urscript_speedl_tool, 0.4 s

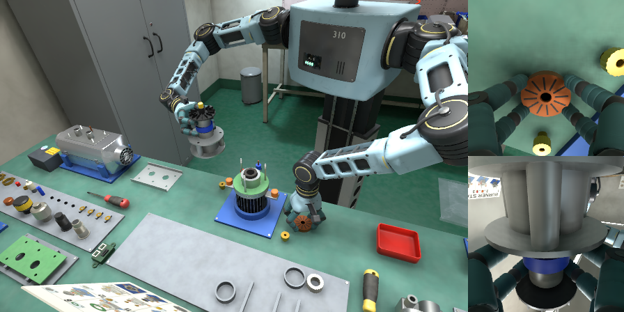R -122 408 687, 58 0 -81, 81 0 58, 41, tips 19 -29 130, 19 29 131, -19 25 130, -19 -25 130. L 161 677 523, 0 100 0, -100 0 -9, 37, tips 20 26 130, 19 -27 131, -19 -26 130, -19 26 131. Base. Camera 693, -5 61 79, 100 8 0

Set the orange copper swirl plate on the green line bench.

speedl(in_tool([0.000, 0.000, 0.000, 0.00, 0.00, 0.00]), a=5) # right
rq_move(196) # right
set_thumb([0.000, 0.000, 0.000]) # right
set_index([0.000, 0.000, 0.000]) # right
set_middle([0.000, 0.000, 0.000]) # right
set_ring([0.000, 0.000, 0.000]) # right
speedl(in_tool([0.001, 0.000, 0.001, 0.00, 0.00, 0.00]), a=5) # left
rq_move(148) # left
set_thumb([0.003, 0.049, 0.010]) # left
set_index([-0.004, -0.072, 0.021]) # left
set_middle([-0.004, -0.073, 0.021]) # left
set_ring([-0.004, 0.070, 0.021]) # left
set_base([0.000, 0.000, 0.000])
